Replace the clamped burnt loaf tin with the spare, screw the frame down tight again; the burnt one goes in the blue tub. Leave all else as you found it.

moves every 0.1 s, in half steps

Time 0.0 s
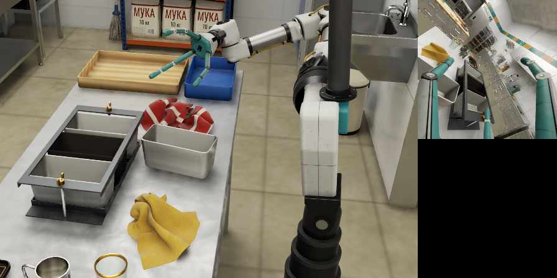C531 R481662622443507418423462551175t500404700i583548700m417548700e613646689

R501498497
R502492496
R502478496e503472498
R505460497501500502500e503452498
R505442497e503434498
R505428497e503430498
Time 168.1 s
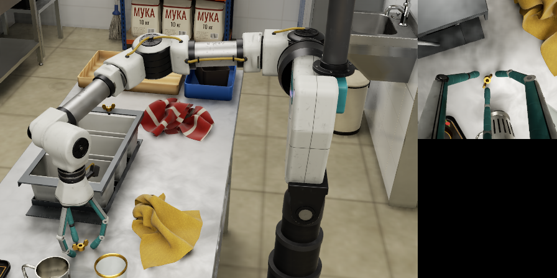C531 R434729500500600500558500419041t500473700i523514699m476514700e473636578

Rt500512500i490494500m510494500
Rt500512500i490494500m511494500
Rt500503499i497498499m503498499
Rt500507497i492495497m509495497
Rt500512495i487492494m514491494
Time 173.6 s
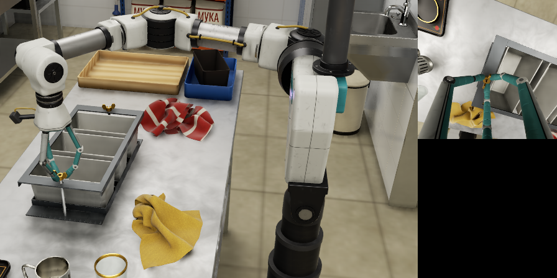C531 R417699531500600500532500595012t500487699i510505698m488506699e477624597

R503512498
R501508497
R501506497
R502504496
R502504496t499513496i492492496
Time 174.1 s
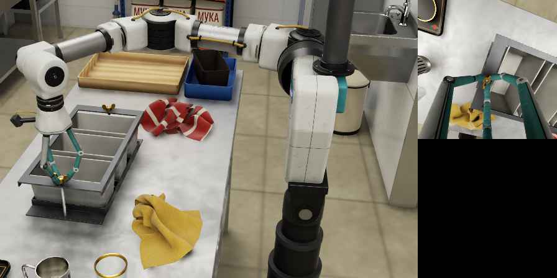C531 R417701531500600500532500595012t500487699i510505698m488506699e476625597

R501498497
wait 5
R502498496t499510497i494494498m511489495
R502496496t500504499i498498499m504496498
Rt500499500i501500500m499500500
Rt500499500i501500500m499500500
Rt500498500i502500500m498500500
R503496498t500498500i502501500m498500500
R507488507t500495500i506503500m495502500
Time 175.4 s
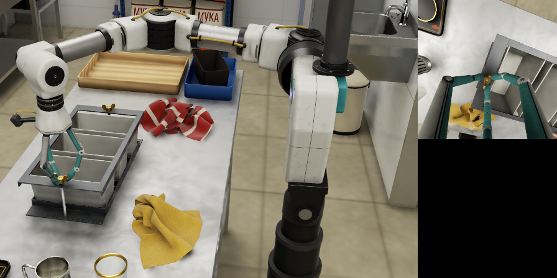C531 R417701531500600500532500595019t500483699i513507699m486508699e476625597

R509482518t500489500i512506500m489506500
R498482527t500485500i514508500m486508500
R486490533m490506500
R482496538i505503501
R489498543
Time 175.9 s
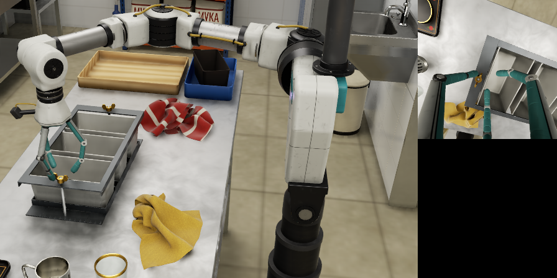C531 R416699537500600500532500595052t500468699i528516699m472516699e478624601

R507498543
R523498540
R537498528500500500500t500503500
R546500513t500505500
R548498493
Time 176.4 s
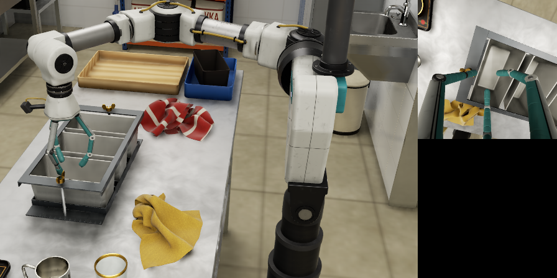C531 R421699543500600500532500595053t500466700i528516700m471516699e481624609

R544498476t500505500
R532498461
R517498449
R497498447
R478498455t500496501
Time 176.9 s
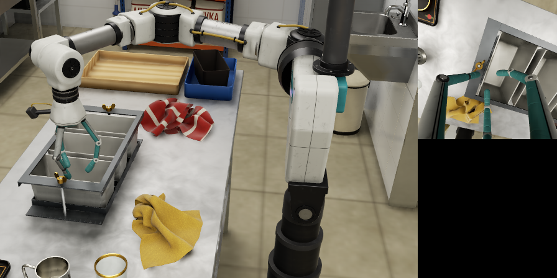C531 R424699536500600500532500595048t500473699i528516700m471516699e480624607

R466498470t500494501
R457498485t500493501
R457498507t500494500
R460498523t500495500
R474498538
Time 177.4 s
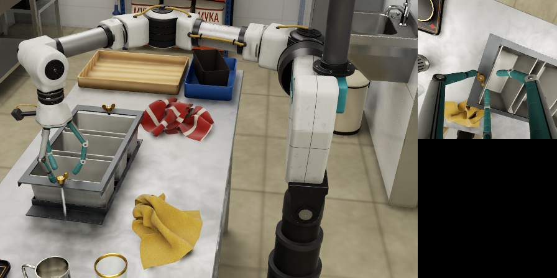C531 R416699535501600500531500595054t500465700i528516700m471516699e477625600

R492498546
R510498546t500502500
R527500538
R541498523t500505499
R548498507t500507499
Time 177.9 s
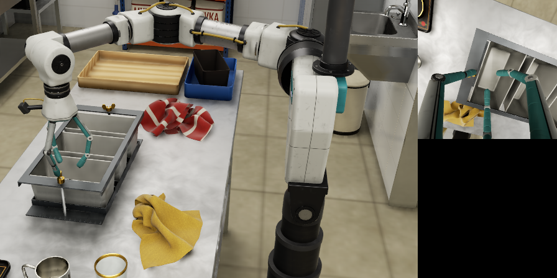C531 R419699543500600500532500595055t500463700i528516700m471516699e480625608

R549498487t500507499
R543498470t500506499
R528498455
R511498447
R491498449t500498501
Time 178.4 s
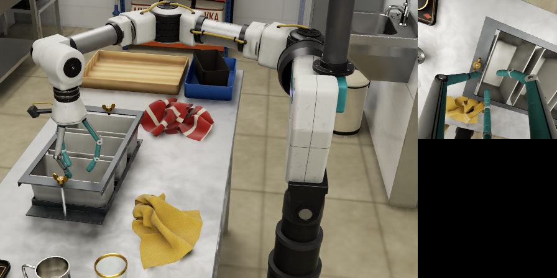C531 R425699538500600500532500595048t500473698i528516700m471516699e480624608

R474498460t500496501
R462498474t500494502
R456498490t500493502
R457500511t500494501
R465500527t500495500
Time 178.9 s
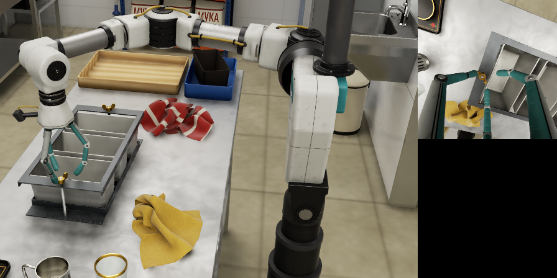C531 R417699534501600500531500595053t500466700i528516700m471516699e477625600

R479498542t500497500
R497498547
R515498542t500502500
R532498534t500504499
R542498518t500506499
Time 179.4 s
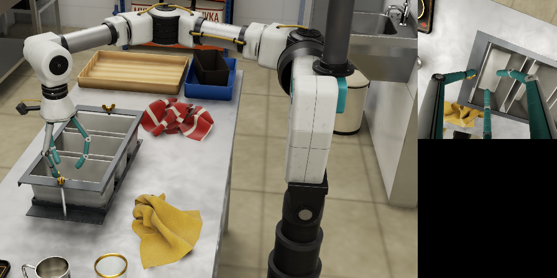C531 R418699543500600500532500595056t500462700i528516700m471516699e480625607

R549498502t500507499
R547498481t500507499
R539498465t500505499
R525498453
R506498446
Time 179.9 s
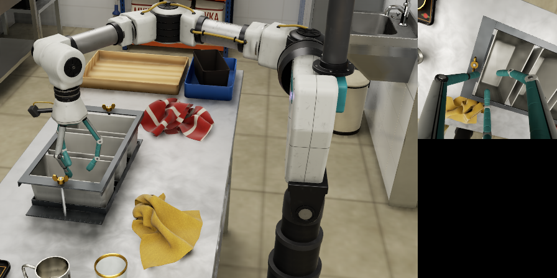C531 R425699539500600500532500595049t500473698i528516700m471516699e481625609

R484498453t500497501
R469498463t500495501
R460498478t500493501
R455498496t500493501
R459498517
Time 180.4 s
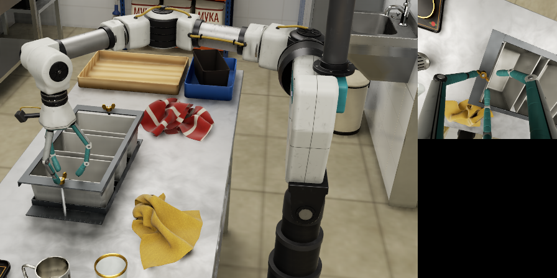C531 R418699534501600500531500595052t500467699i528516700m471516699e478625601

R468500532t500496501
R487500542
R504498547t500501500
R522498541
R535498532t500505499
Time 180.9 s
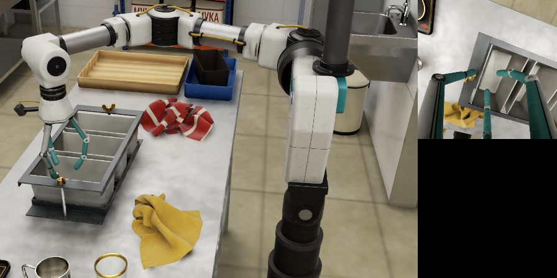C531 R417700542500600500532500595056t500462700i528516700m471516699e479626605

R545498514t500506499e514496536
R550498496t500507499e513492527
R544498476t500506499
R534498461t500504500
R518500450t500501500
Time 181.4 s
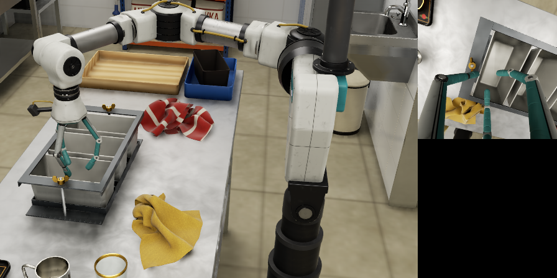C531 R425700540500600500532500595049t500472699i528516700m471516699e481624610

R500500448t500499500
R481498455t500496501
R466498465t500494501
R459498484t500493501
R457498499t500494501
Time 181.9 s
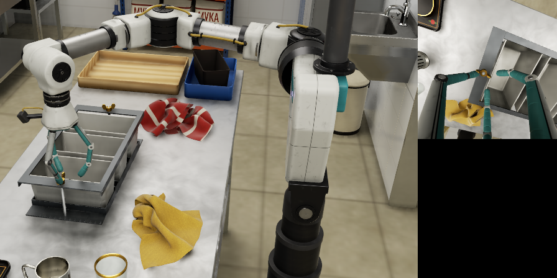C531 R420700534501600500532500595051t500469699i528516700m471516699e478625601

R468498506t500495501
Rt500497500
hold
R498498501
Rt500502500
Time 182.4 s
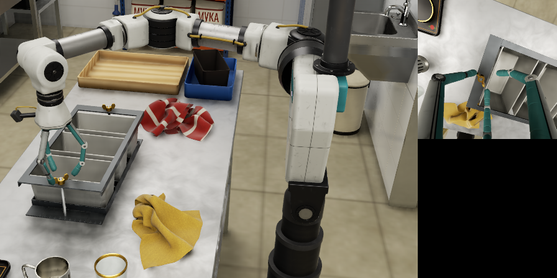C531 R416700534500600500531500595055t500464700i528516700m471516699e477625600

Rt500503500
R502494499t500500499i495498500m504498501
R502488499t500500499
R502478499i495498500m504498500
R503468498t500502500i498499499
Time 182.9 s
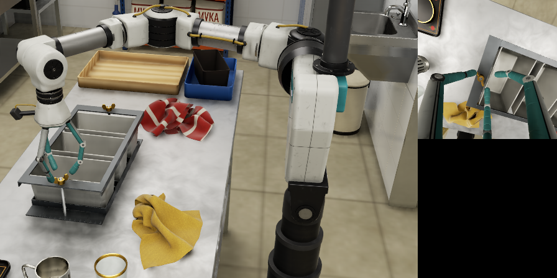C531 R416698535500600500532500595048t500464699i523513700m475514700e477624600

R502468496500490500500t500507500i493496498m508496498
R502472492500474500500t500512498i487492496m514492496
R500478488500454500500t500500501i501500501m500500501
R497480485500432500500t500501501i506503502m495503502
R497478481500418500500t500502501
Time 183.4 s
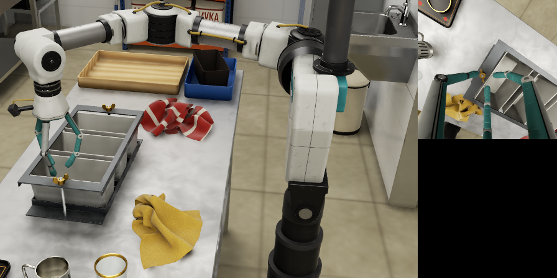C531 R416693533500600500505500600039t500470700i521512699m479512700e477622599

R497478481500412500500
R498480482500418500500
R499484487501434502500
R501488490501454502500
R500492493500474500500
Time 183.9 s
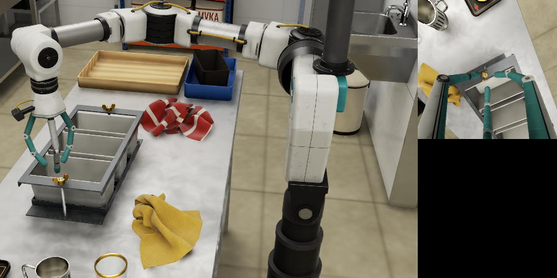C531 R415690531500600500457500591038t500474699i522512699m478512700e476621596

R501494494500488500500
hold
hold
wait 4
R503520498500506500500t500504500i496498500m505497500
R504542500500510500500
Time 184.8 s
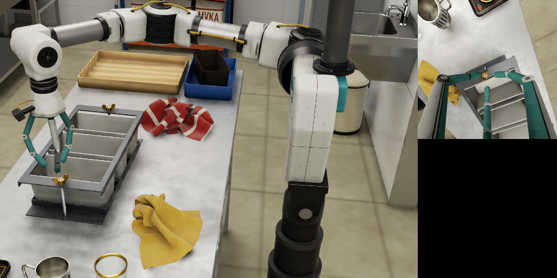C531 R415690530500600500455500589036t500475699i521512699m479512700e476621595

R504558500500510500500t500504500i496498500
R503556501500512500500i497498499m503498499
R503540501500544500500t500507498i492495497m509495497
R505520504500584500500t500501500i499499500m502499500
R506506506500614500500t500505499i494497499m505497499
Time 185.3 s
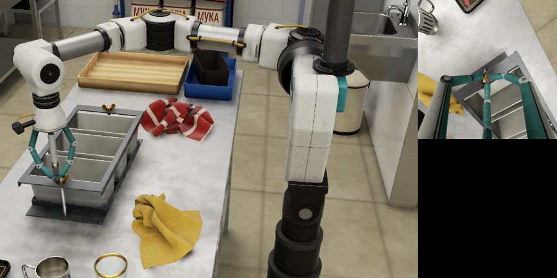C531 R415700531500600500477500597017t500483698i513507698m489507697e476626596

R509502506500628500500t500498501i504502502m494503502
R509502506500632500500m491504503
R510502505500632500500t500498501m488504503
R511500502502618499500m487504504
R512502500502600499500m487504504
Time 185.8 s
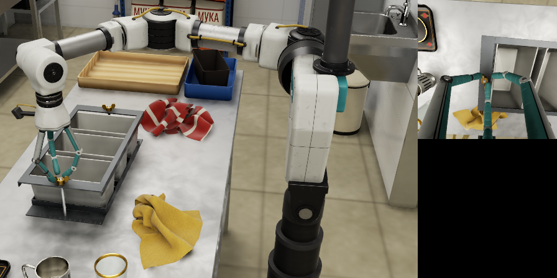C531 R417700533500600500562500579025t500480700i517509699m486510699e477626599

R511500498500586500500m489503502
R508498497500580500500t500501500m495500501
R508496497500578500500m496499500e499494503
R508496495500578500500m498497500e502490503
R508498495500578500500m499497500e502492503
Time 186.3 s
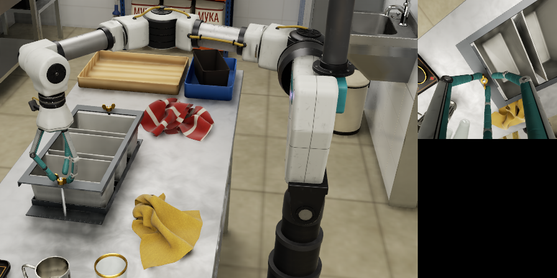C531 R418701533500600500595500532029t500480700i517509699m480513700e477625600

R508496495500578500500m499496500e502494503
R508498495500578500500m500496500e501500502
R506498494500578500500t500502499m500495499e500500500
R506498494500578500500e500500500
R506498494502578499500m500495499e498504497
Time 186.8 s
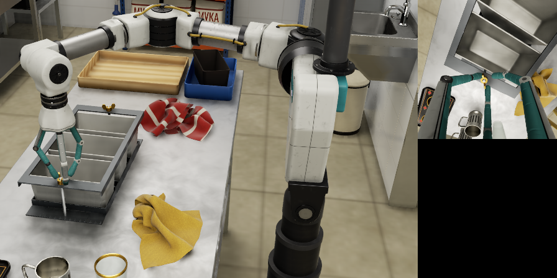C531 R419700532500600499597500477028t500480700i517509699m481512700e477624600

R505498492502578499500m500494499e500500496
R505498492500578500500t500503499m501494499e497504495
R503496493500578500500m501493499e502496499
R505498492500578500500
R503498493500578500500
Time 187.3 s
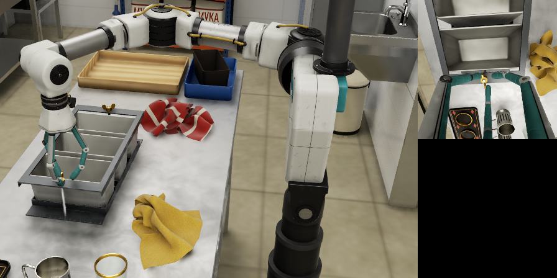C531 R420700531500600500571500430028t500479700i517509699m483512700e477623599

R503498493500576500500t500504499m500491499
R502498496500562500500t500505499m500491499
R502496496500546500500
R503496498500534500500t500506499m499490499
R503498498500530500500t500507499m498489499
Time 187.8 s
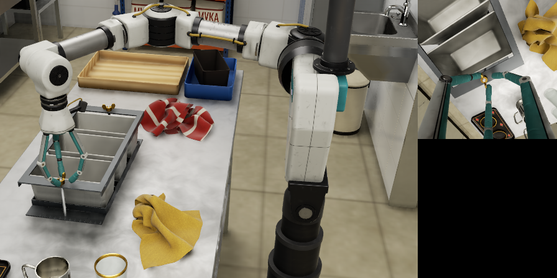C531 R420700530500600500538500407028t500478700i517509699m485513700e477623598

R503498498502528499500m498488499
R503498498502528499500t500508498m497487498
R503498498500528500500
R503498498500528500500t500509498m496486498
R504498500500526500500t500510498
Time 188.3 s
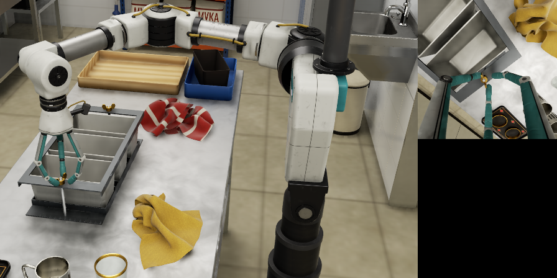C531 R419700529500600500519500402027t500478700i517509699m485513699e477623598

R504498500500526500500m495485499
R503498498500494500500t500511498
Rt500511497m495484499
Rm494483498
Rt500511497
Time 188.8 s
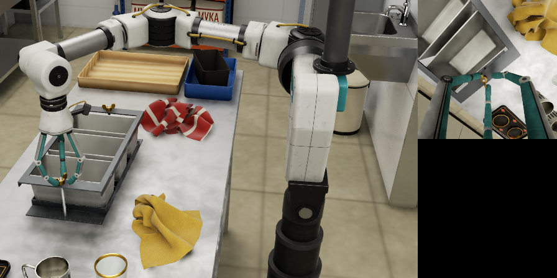C531 R419700529500600500518500402027t500479700i517509699m484512700e477623598

R502498499t500512497
R503498501500488500500t500507497i504503500m490486498
R505496504500462500500t500505497i505504500m488487498
R506496506500438500500t500504497m488487498
R503494508500424500500t500503498i502501500m489488499
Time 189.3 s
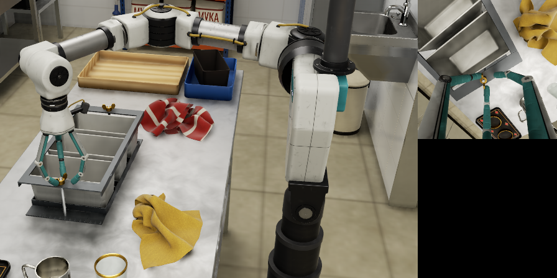C531 R420700530500600500536500407032t500479699i521513700m479509698e477623598

R500490507500426500500t500502499m491491500
R498482504501444502500t500500499m493493500
R498472501501466502500t500498501m494494500
R499460498t500495502
R502452499500486500500t500495502m498495499
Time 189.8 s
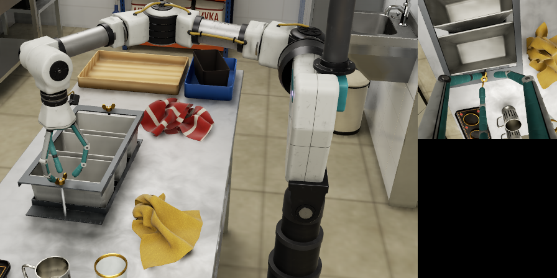C531 R420697531500600500566500425039t500478699i522513700m469501699e477622599

R502448499500472500500m506508501
R501450516500450500500m508511501
R505464552500426500500m507510501
R511478591500408500500
R515490623500396500500
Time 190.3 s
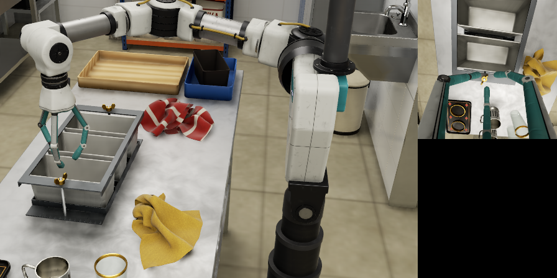C531 R420689538500600500589500455038t500475699i522513700m477512700e479618605

R518494638500390500500m501501500
R518498643500386500500
R518500646500384500500
R518500646500384500500
R518500646502384499500
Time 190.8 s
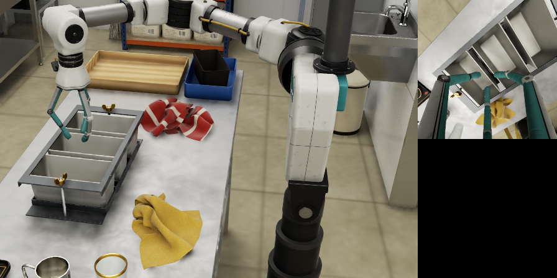C531 R423689567500600499595500532037t500475699i522513700m478513700e490620626

R518500646503384501500
R518500643503384501500
R519500645500386500500e563504569
R518500646500386500500
R518500646500386500500
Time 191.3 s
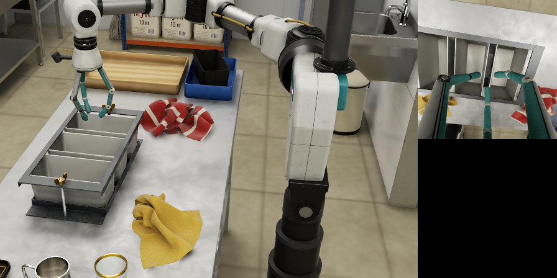C531 R426689597500600499542501591037t500475699i522513700m478513700e504621642

R518500643502386499500
R517498637502392499500
R516498621503404501500
R512498597501422502500
R509498566500444500500
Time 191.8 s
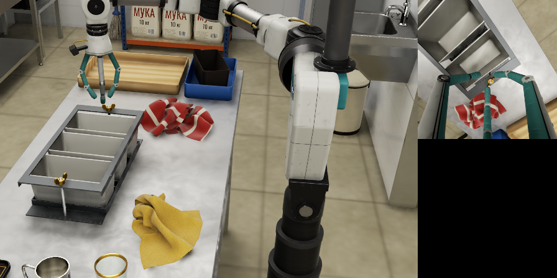C531 R429690625500600500472500596037t500475699i522513700m478513700e514622651

R506498534500468500500
hold
hold
hold
hold
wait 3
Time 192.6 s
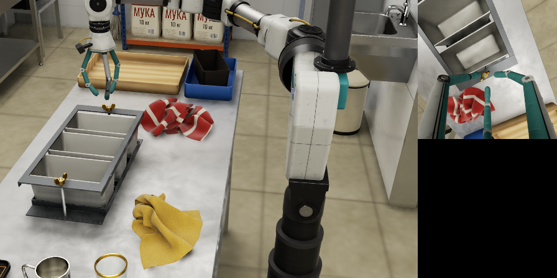C531 R429690629500600500459500591037t500475699i522513700m478513700e516623652

R502502499500512500500t500505500i496497500m505497500
R503510501500524500500
R504524502500536500500t500501500i499500500m501499500
R504536502500540500500t500505499i494497498m506496498
R504546502500530500500t500501500i498499500m501499500
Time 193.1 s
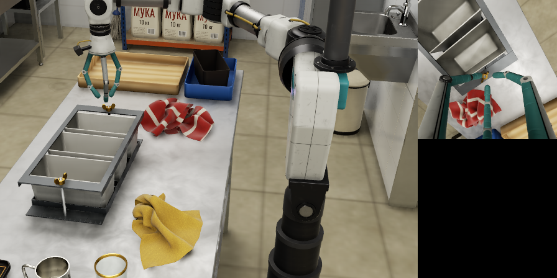C531 R430693630500600499474501597028t500480699i518510699m483510699e516624652

R503548501500524500500t500505499i494496499m506496499
R504536502501550502500t500499501i502501501m498501501
R507518503503584501500e508504505
R508504505501614502500i503502501e509498506
R510498505500628500500
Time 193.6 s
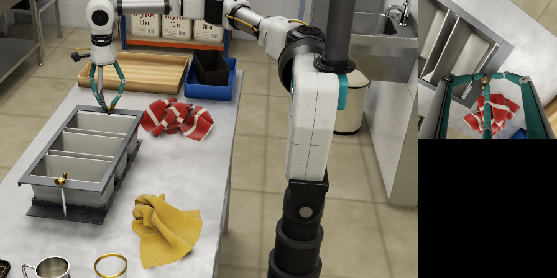C531 R430700631500600500517500598025t500481700i517510699m483509700e517626653

R512498504500632500500
R513496501500630500500
R512496500500616500500t500501499
R509498499500600500500t500502499
R508498497500588500500m497497500
